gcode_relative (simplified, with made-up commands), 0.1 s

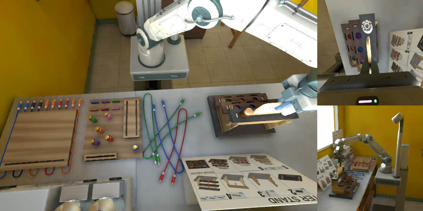R 490 456 269, 1 5 -100, 100 1 1, 5. Base. Camera 669 1 740, -40 3 -92, 6 100 1

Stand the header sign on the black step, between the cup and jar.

G91 G1 X0.1 Y0.2 Z0.0 A-0.8 B0.3 C0.0 S0.2
